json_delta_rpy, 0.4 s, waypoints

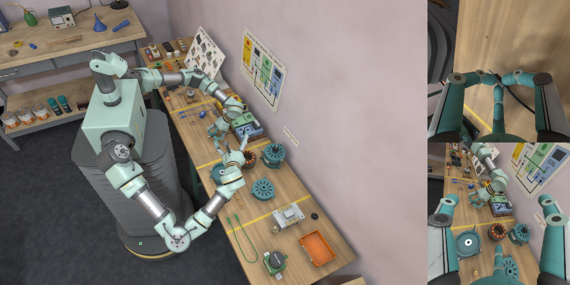R 503 -86 302, 15 93 -34, 97 -20 -11, 142, tips 0 -82 147, 71 41 147, -71 41 147. L 425 214 23, -54 -6 -84, 32 91 -27, 12, tips 0 15 132, 12 -6 132, -12 -7 132. Base. Camera 371 -786 1220, 4 62 -78, 100 -7 0

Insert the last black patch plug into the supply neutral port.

{"right": {"position": {"x": -0.2, "y": -0.3, "z": -0.1}, "rotation": {"roll": -0.1, "pitch": 0.1, "yaw": 0.0}}, "left": {"position": {"x": -0.1, "y": 0.0, "z": 2.2}, "rotation": {"roll": 0.0, "pitch": 0.1, "yaw": 0.0}, "grip": 0.07, "thumb": {"thumb_x": 0.0, "thumb_y": -1.0, "thumb_z": -1.0}, "index": {"index_x": -0.9, "index_y": -0.2, "index_z": -0.9}, "middle": {"middle_x": 1.4, "middle_y": 2.9, "middle_z": -1.5}}}
